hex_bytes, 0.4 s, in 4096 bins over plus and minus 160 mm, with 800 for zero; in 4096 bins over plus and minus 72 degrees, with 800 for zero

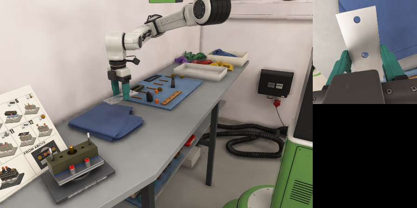R -162 377 907, 0 100 0, -74 0 67, 56. Base. Camera 1397, -1 42 91, 100 3 0

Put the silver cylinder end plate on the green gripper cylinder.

C886677B67FB7FC838836800800800
